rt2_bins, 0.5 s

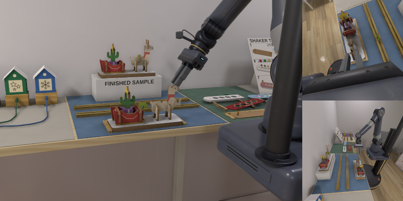R 379 207 147, 0 57 -82, 100 0 0, 17. Base. Camera -539 629 371, 90 -32 -28, -33 -94 3

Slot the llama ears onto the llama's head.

0 180 85 111 123 128 128 216 128 128 128
